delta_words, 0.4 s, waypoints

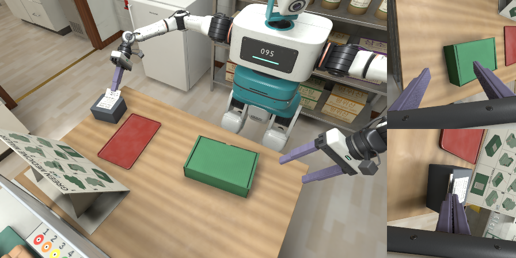R -410 725 851, -27 55 -79, -17 -83 -53, 0. L 282 619 340, -58 81 11, -74 -58 33, 90. Base. Camera 1620, -3 77 63, 100 4 0

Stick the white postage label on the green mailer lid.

R up 17 away 2 tipaway 1 tipright 1 close 1 L left 1 tipaway 0 B500500500
